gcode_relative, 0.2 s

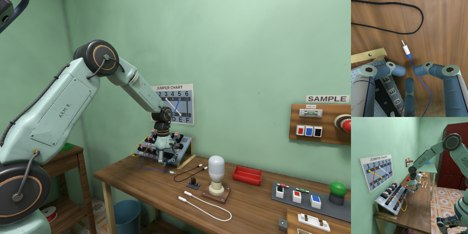R 477 -35 45, 2 0 -100, -72 69 -2, 18, tips 0 -17 133, 15 8 133, -15 9 132. Base. Camera -100 -491 418, 82 55 -19, 55 -84 -5

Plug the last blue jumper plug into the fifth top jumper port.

G91 G1 X-0.5 Y-3.2 Z-17.2 A0.0 B0.0 C0.0 S18.2
